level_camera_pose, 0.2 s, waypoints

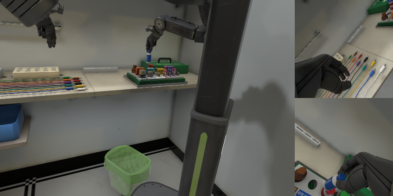R 22 134 1188, -6 100 5, -35 -7 94, 11, tips 13 25 104, 20 48 106, 5 49 105, -8 34 48, -18 34 44. L -384 94 796, 0 100 0, 22 0 -98, 9, tips 13 -28 104, 20 -50 105, 5 -50 105, -8 -34 55, -18 -33 50. Base. Camera 1107, 2 35 94, 100 -7 0
R505534547494600505465493594011t500500500i500500500m500500500r500500500l500500500 L404524449500600500522500402009t500500500i500500500m500500500r500500500l500500500 B500500500

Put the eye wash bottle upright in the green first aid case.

R498543545499600501458499591000t502511497i498492497m500495498r499501499l500501499 L404524449500600500522500402010m499499500
